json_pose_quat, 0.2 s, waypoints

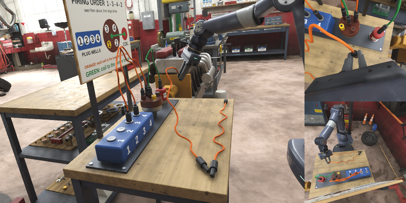R 557 -289 984, 49 -1 -87, 31 -93 18, 17. Camera 488 740 1221, 20 -93 -32, -98 -17 -10
{"arm": {"position": [0.557, -0.289, 0.984], "rotation": [0.049, 0.952, 0.174, 0.246], "gripper": 0.017}}

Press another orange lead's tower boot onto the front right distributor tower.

{"arm": {"position": [0.594, -0.277, 0.989], "rotation": [0.014, 0.941, 0.100, 0.323], "gripper": 0.000}}
